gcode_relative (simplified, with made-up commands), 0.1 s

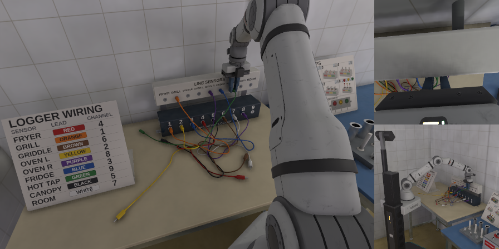R 581 -460 172, 6 -2 -100, -40 -92 -1, 14. Base. Camera 70 199 568, 65 -49 -58, -63 -78 -5

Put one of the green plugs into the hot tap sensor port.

G91 G1 X1.6 Y-1.1 Z-0.1 A0.0 B0.0 C0.0 S0.0
